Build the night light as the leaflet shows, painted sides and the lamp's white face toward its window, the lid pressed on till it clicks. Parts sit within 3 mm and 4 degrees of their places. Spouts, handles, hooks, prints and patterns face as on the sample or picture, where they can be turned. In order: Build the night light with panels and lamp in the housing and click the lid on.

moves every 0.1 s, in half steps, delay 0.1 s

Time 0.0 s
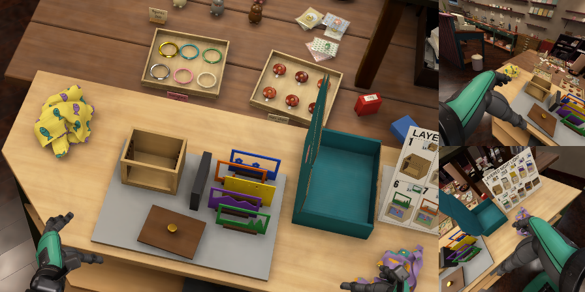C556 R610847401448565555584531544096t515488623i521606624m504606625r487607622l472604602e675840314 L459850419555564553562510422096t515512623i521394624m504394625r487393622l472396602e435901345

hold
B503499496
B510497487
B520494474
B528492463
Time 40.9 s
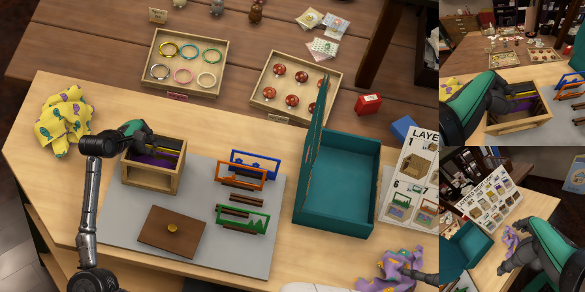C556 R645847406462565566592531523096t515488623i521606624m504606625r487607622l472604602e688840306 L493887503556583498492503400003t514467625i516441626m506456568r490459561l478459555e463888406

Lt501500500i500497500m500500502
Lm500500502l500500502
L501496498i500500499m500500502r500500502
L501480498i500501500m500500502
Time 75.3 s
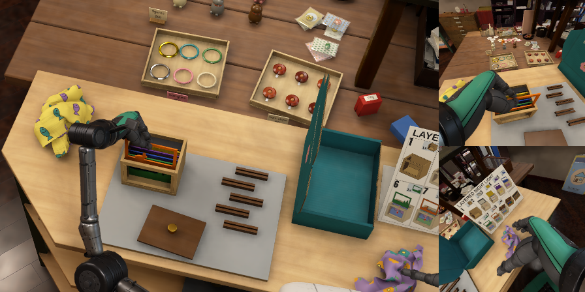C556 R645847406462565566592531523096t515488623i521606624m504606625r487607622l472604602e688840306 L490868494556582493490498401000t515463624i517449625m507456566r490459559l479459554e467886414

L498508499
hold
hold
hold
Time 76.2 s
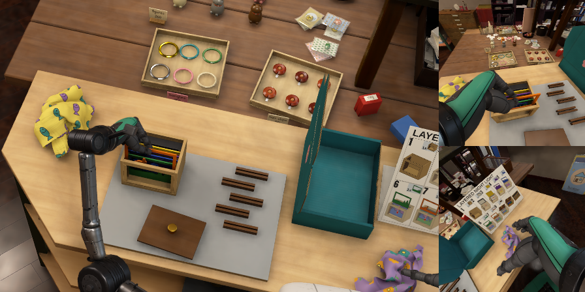C556 R645847406462565566592531523096t515488623i521606624m504606625r487607622l472604602e688840306 L490875494557582493490498401000t515463624i517449625m507456566r490459559l479459554e468892414

L501558498e509546489
L501544498t501494498e508536491
L501524498500500500500t500498500i500501500e504520495
L500508500t500501500i500499500
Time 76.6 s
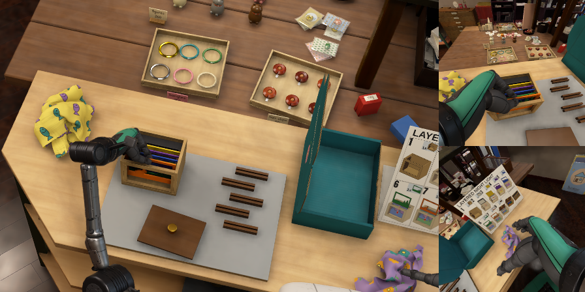C556 R645847406462565566592531523096t515488623i521606624m504606625r487607622l472604602e688840306 L490885494557582493490498401000t516463624i517449625m507456566r490459560l479459554e471902412

Li500498501
Lt500503500
Lt499503500i499497501
Lt499507500i499493501m500500501r500500501l500500501
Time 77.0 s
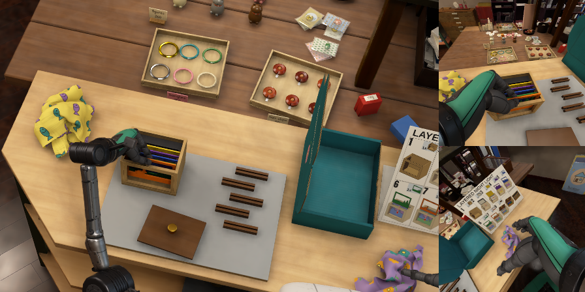C556 R645847406462565566592531523096t515488623i521606624m504606625r487607622l472604602e688840306 L490885494557582493490498400000t516463624i517448626m507456566r490459559l479459554e471902412

Lt498510500i498488499m500501504r500501503
Lt498511500i499491499m500500505r500501505l500501502
Lt497511500i499496499m500500502
L500498500m499500502l500500502
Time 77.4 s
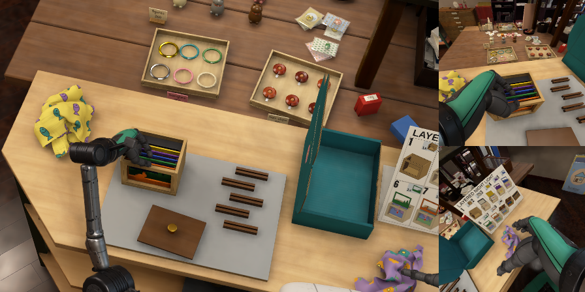C556 R645847406462565566592531523096t515488623i521606624m504606625r487607622l472604602e688840306 L490886494557582493490498400008t516470624i515438625m507456570r490460563l478460555e471902412

L500480500t499502501i500502500m499500502r500500502l500500502
L502460496501500498500t501503501i500494500
L507452479501502494500t501507501i500489500m500500502l500500502
L516458457499506491500t501508500i500487500m500500502
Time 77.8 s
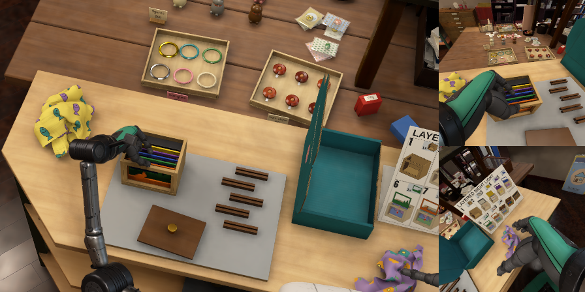C556 R645847406462565566592531523096t515488623i521606624m504606625r487607622l472604602e688840306 L491880493559581493490498401018t515478625i515434625m506456573r490460566l478460558e470899413

L525478430498508484500t500505500l500500501e506532485
L533502412498510480500t500501500l501501501e503554462
L532534411497512481500t500499500e501568442
L528560420498512484500e501570426
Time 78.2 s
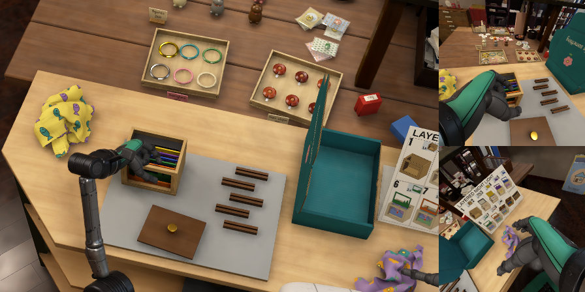C556 R645847406462565566592531523096t515488623i521606624m504606625r487607622l472604602e688839306 L496878479566574489484499401027t515483625i515425625m506456574r490460566l479460559e471905409

L522580438497510486500e508568421
L516586452498506488500e513560423
L511570470499504493500e509538439
L506546481e505522459
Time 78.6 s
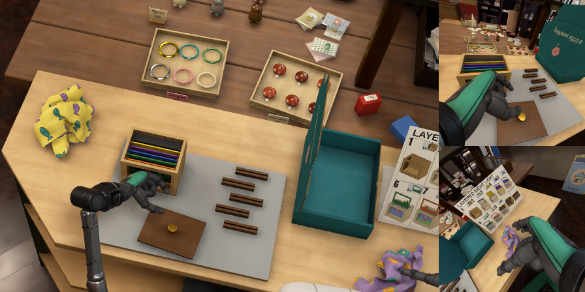C556 R645847406462565566592531523096t515488623i521606624m504606625r487607622l472604602e688840306 L501894466572568485479500402026t515482625i515425625m506456574r490460566l479461559e472920394

L504524491499502497500
L502512496
hold
L499502497
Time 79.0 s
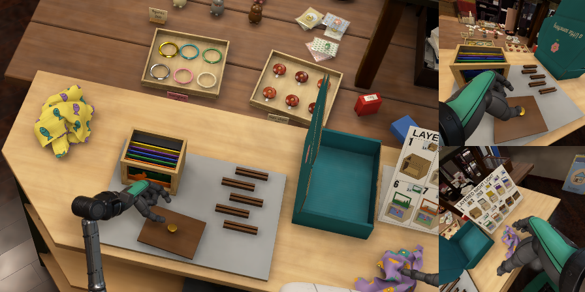C556 R645847406462565566592531523096t515488623i521606624m504606625r487607622l472604602e688840306 L502898465573567484478500402026t515482625i515425625m506456574r490460566l479461559e473923388

hold
L500500500
hold
hold
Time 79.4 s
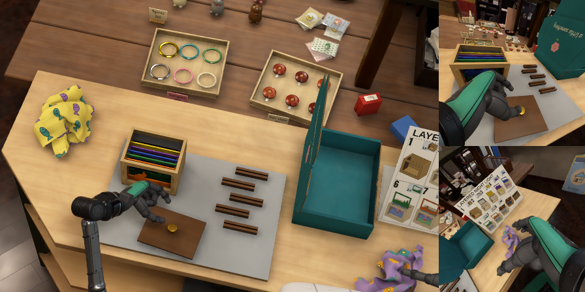C556 R645847406462565566592531523096t515488623i521606624m504606625r487607622l472604602e688840306 L502898465573567483478500402026t515482625i515425625m506456574r490460566l479461559e473923388

hold
L504508491499500502500
L510518482500498504500
L515526474500498504500
L518532473500498504500
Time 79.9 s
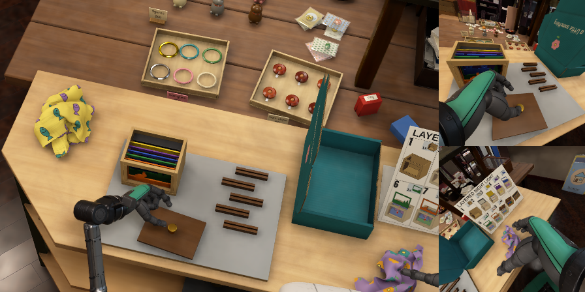C556 R645847406462565566592531523096t515488623i521606624m504606625r487607622l472604602e688840306 L503901462572568484479499402026t515482625i515425625m506456574r490460566l479461559e474925386

L515534480500498504500
L511530489500498504500
L509526495
L508522497499498502500
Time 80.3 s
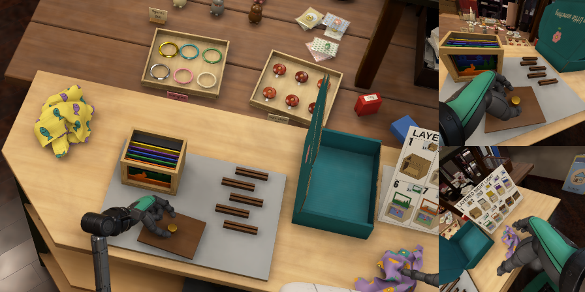C556 R645847406462565566592531523096t515488623i521606624m504606625r487607622l472604602e688840306 L506908459570570485480499402026t515482625i515425625m506456574r490460566l479461559e478929380

L503514497
hold
hold
Lt500496500i500503500
Lt500494500i500505500
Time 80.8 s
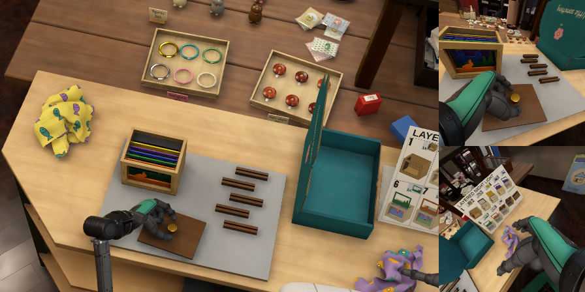C556 R645847406462565566592531523096t515488623i521606624m504606625r487607622l472604602e688840306 L506910458570570486481499402026t515482625i515425625m506456574r490460566l479461559e479930378

hold
Lt500495500i500505500
Lt500495500i500505500
Lt500495500i500505500
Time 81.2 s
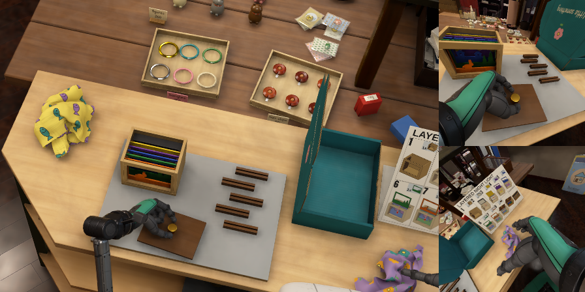C556 R645847406462565566592531523096t515488623i521606624m504606625r487607622l472604602e688840306 L506910458570570486481499402017t515475625i516430626m506456574r490460566l479461559e479930378

Lt500495500i500505500
Lt500495500i500505500
Lt500500499i500505500
Lt500498499i500502499
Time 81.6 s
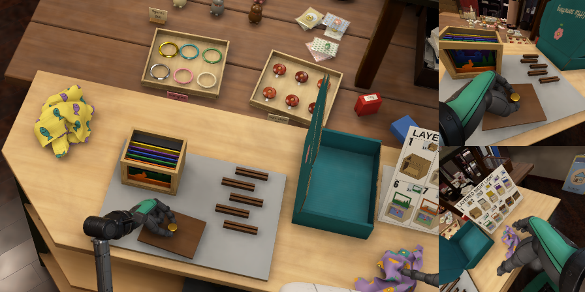C556 R645847406462565566592531523096t515488623i521606624m504606625r487607622l472604602e688840306 L506910458570570486481499402010t515471625i516436626m506456574r490460566l479461559e479930378

Lt500493498i500507498m500500499r500500499
Lt501486496i501511496m500500497r500500497l500500497
L500496500t501484496i502514496
L500480500m500500497r500500497
L500458500m500500497r500500497l501499498
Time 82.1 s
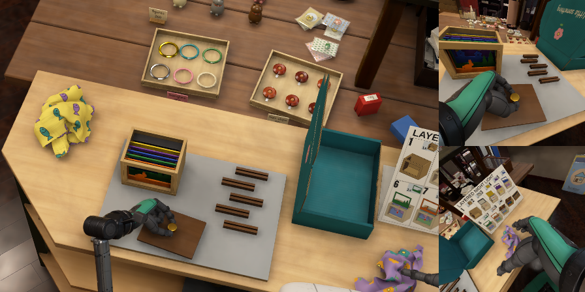C556 R645847406462565566592531523096t515488623i521606624m504606625r487607622l472604602e688840306 L506910458570570486481498402008t515470624i515437625m506456571r491460563l479461557e479930378

L500430500500498500500m500500497l501499498
L500408500500496500500t502486496m500500497r500500497l501499498
L500396500500494500500i502514495m500500497r500500497l500500498
L499394502500494500500
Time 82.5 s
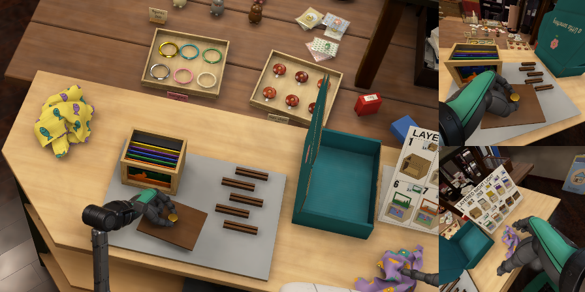C556 R645847406462565566592531523096t515488623i521606624m504606625r487607622l472604602e688840306 L506895459569571487483498401008t514470624i516437626m506456568r491460560l479460554e474925384

L495398517500494500500m500500497r499499497l500500498
L491412537501494498500
L484446567501496498500m500500497l500499498
L480482592500496500500
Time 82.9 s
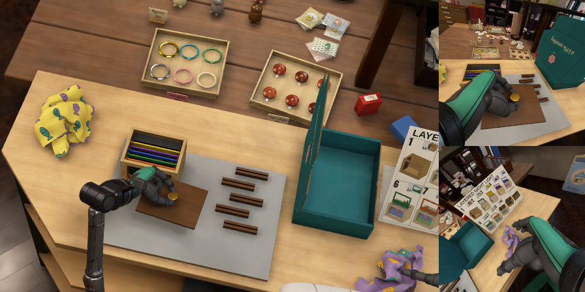C556 R645847406462565566592531523096t515488623i521606624m504606625r487607622l472604602e688840306 L505875464570571490487498401008t515470624i516437625m506456565r490459557l479460552e468912395

L476504603500496500500
L475508605502496501500m500499499r500498499l500499499
L475508605502496501500
L475508605502494501500
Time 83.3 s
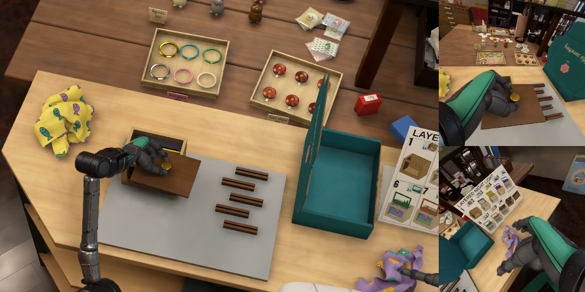C556 R645847406462565566592531523096t515488623i521606624m504606625r487607622l472604602e688840306 L500875485570571491489498401008t515470624i516437625m506455563r490458556l478458551e465900403

L476510601
L479508595
L482506573502496501500
L486504548
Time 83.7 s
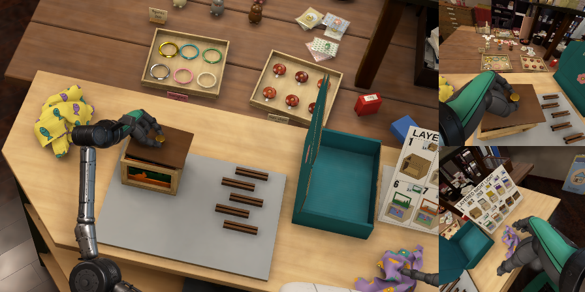C556 R645847406462565566592531523096t515488623i521606624m504606625r487607622l472604602e688840306 L496877506570571492490498400009t515470624i516437625m506455563r490458556l478458551e464883410

L492504525502496501500
L495500511
L498500504
hold
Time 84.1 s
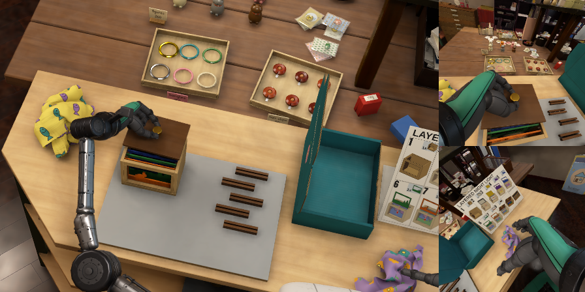C556 R645847406462565566592531523096t515488623i521606624m504606625r487607622l472604602e688840306 L494877511570571493492498400009t515470624i516437625m506455563r490458556l478458551e465876412

hold
hold
Lt503486496r500499500
L500498500
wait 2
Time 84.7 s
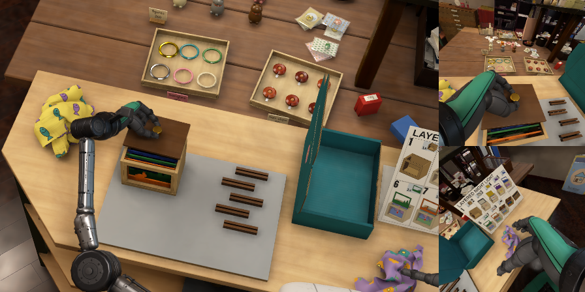C556 R645847406462565566592531523096t515488623i521606624m504606625r487607622l472604602e688840306 L494877511570571494492498400009t515470624i516437625m506455563r490457556l478458551e465876412

hold
L499500493
L498502488
L498502488499498497500
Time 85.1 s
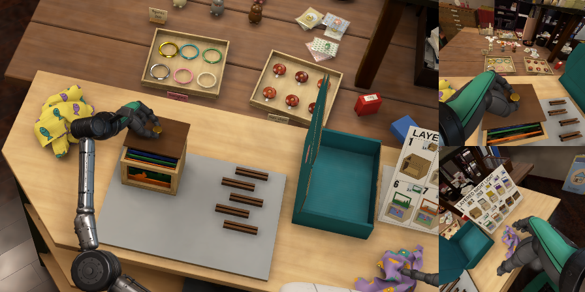C556 R645847406462565566592531523096t515488623i521606624m504606625r487607622l472604602e688840306 L494878511570571494493498400009t515470624i516437625m506455563r490457556l478458551e465876412

L498502490
L498502488
L498502488
L498502488498500499500
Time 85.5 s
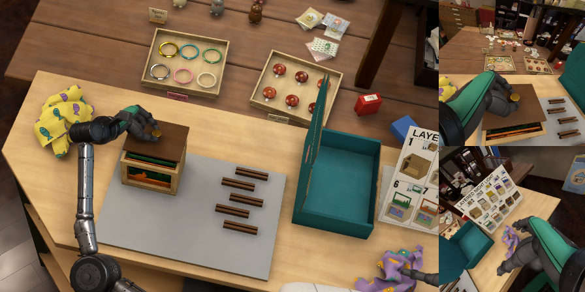C556 R645847406462565566592531523096t515488623i521606624m504606625r487607622l472604602e688840306 L494879508571570494494498400009t515470624i516437625m506455563r490457556l478458551e464881411

L497504488498498499500
L497502488
L499502487
L498502488498500499500
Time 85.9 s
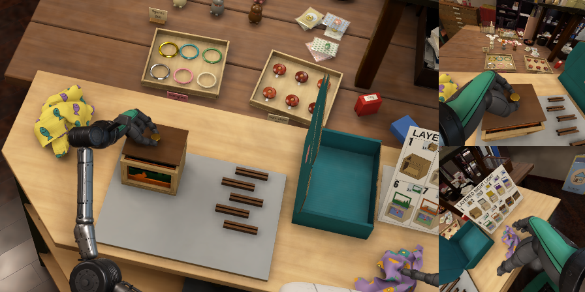C556 R645847406462565566592531523096t515488623i521606624m504606625r487607622l472604602e688840306 L493879506571570494494497400009t515470624i516437625m506455563r490457556l478458551e464884410

L498502488498498499500
L497502488
L498504490
L500506496e499506493
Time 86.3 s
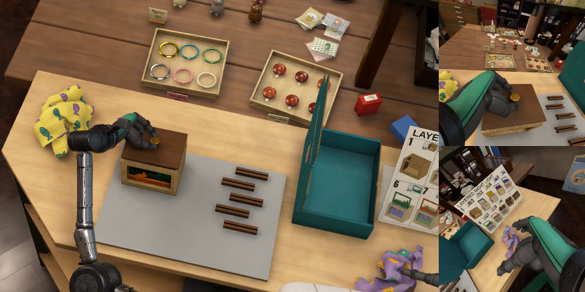C556 R645847406462565566592531523096t515488623i521606624m504606625r487607622l472604602e688840306 L493880504572570495496497400009t515470624i516437625m506455563r490457556l478458551e464888409

L501506498e497500492
L501508498
L500508500
L500510500
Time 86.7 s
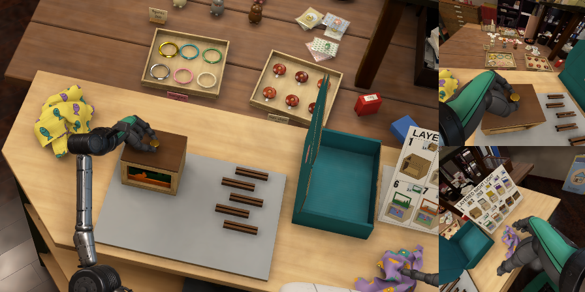C556 R645847406462565566592531523096t515488623i521606624m504606625r487607622l472604602e688840306 L493882503572570495496497400009t515470624i516437625m506455563r490457556l478458551e464889408

L500498500
hold
hold
hold
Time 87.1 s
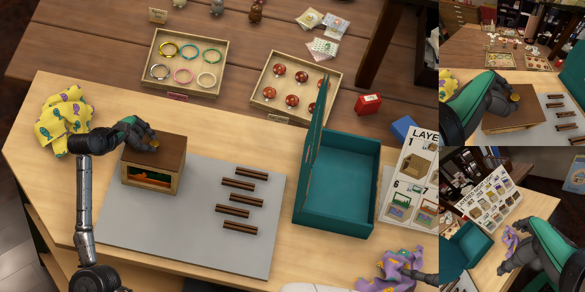C556 R645847406462565566592531523096t515488623i521606624m504606625r487607622l472604602e688840306 L493882503571570494495497400009t515470624i516437625m506455563r490457556l478458551e464889408

hold
hold
L500506500
L500512500t503476491i503523491m500501501r500500501l500500501
L500518500t505463483i507535482
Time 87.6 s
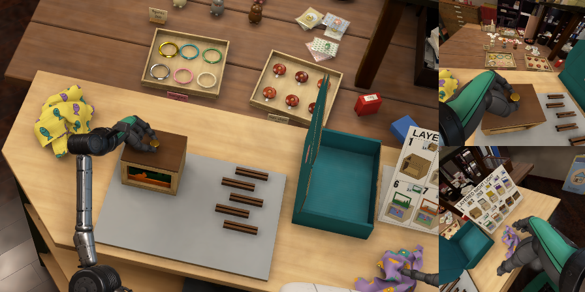C556 R645847406462565566592531523096t515488623i521606624m504606625r487607622l472604602e688840306 L493882503572570495495497400009t516470624i516437625m506455563r490457556l478458551e464889408

L500524500t505460480i508538479m500500501
L500530500r500500499
L501534503i508539478m500499500
Lt504461480m500500499
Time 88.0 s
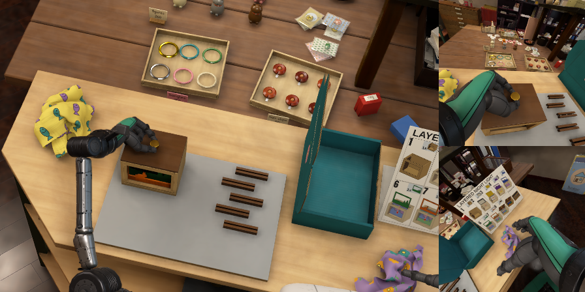C556 R645847406462565566592531523096t515488623i521606624m504606625r487607622l472604602e688840306 L493883503572569496496499400007t518468624i516437625m506455563r490457556l478458551e464890407

hold
hold
L503522503
L503512503
L503504503
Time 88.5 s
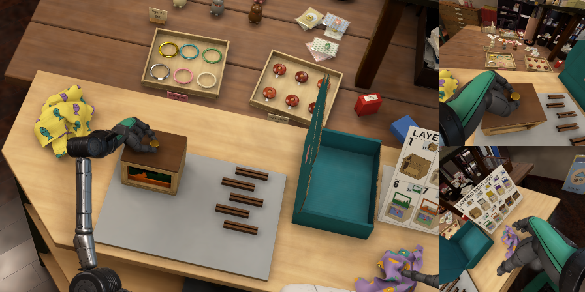C556 R645847406462565566592531523096t515488623i521606624m504606625r487607622l472604602e688840306 L493883503572569496495499400007t518468624i516437625m506455563r490457556l478458551e464890408

L502498501
L502496501
L502494501
hold
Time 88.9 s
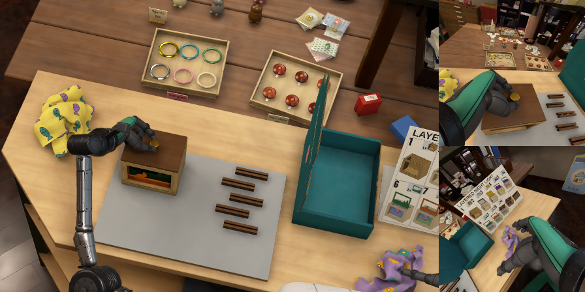C556 R645847406462565566592531523096t515488623i521606624m504606625r487607622l472604602e688840306 L493882503571570494495497400007t516468624i516437625m506455562r490457556l478458551e464889408

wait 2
L500498500t503478492i504521492
L500500500t501500500i500501500
Lt500501500i500499500
L503496499t500501500i499498500
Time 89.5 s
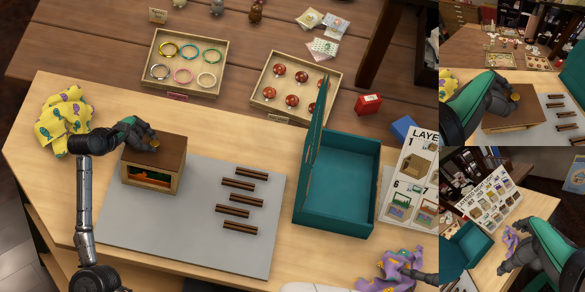C556 R645847406462565566592531523096t515488623i521606624m504606625r487607622l472604602e688840306 L493882503572570495496497400009t516470624i516436625m506455562r490457556l478458551e464889408

L498484499t500501500
L494468499t500502500i500498500
L488454497t500510500i500492500m500501504r500502503l501502502
L481448494t500514500i499486500m500501506r500503504l500501503
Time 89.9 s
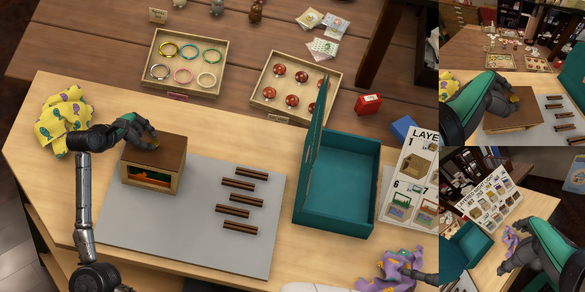C556 R645847406462565566592531523096t515488623i521606624m504606625r487607622l472604602e688840306 L492877503571570495496497400012t515472624i516434625m506455563r490457556l478458551e464887409

L464438487t500517500i499482500m500499507r500502506l501502505
L450432481t500513500m500500506l500501503
L440430477i500493500m500500506r500500503l500500502
L440432477m500501504r500500502l500500502
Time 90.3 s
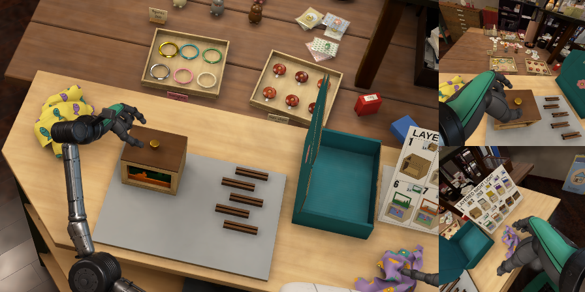C556 R645847406462565566592531523096t515488623i521606624m504606625r487607622l472604602e688840306 L482863500572570495496497400040t515490624i515415625m506456572r490460562l478460556e464876411

L453446482r500500502
L469464487500500500500m500500501r500500502
L485484494r500500502l500500502
Lr500500502
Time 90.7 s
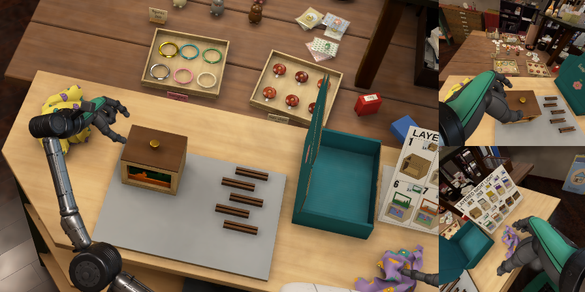C556 R645847406462565566592531523096t515488623i521606624m504606625r487607622l472604602e688840306 L475854497572570495496497400041t515492624i515415626m506456574r490460564l478460558e465869412

L500500500
L500500500l501501501
hold
hold
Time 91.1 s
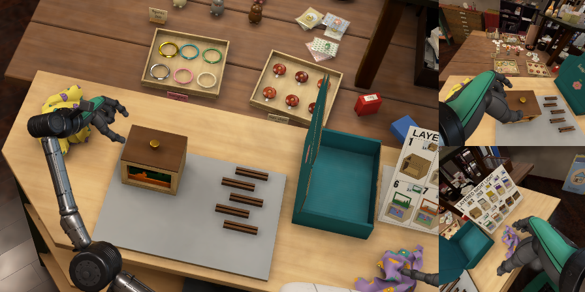C556 R645847406462565566592531523096t515488623i521606624m504606625r487607622l472604602e688840306 L475854497572570495496497400041t515492624i515415626m506456574r490460566l478461560e465868412

hold
hold
hold
hold
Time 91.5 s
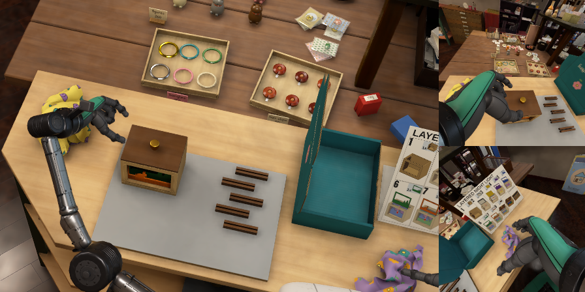C556 R645847406462565566592531523096t515488623i521606624m504606625r487607622l472604602e688840306 L475854497572570495496497400041t515492624i515415626m506456574r490460566l479461560e465868412

done
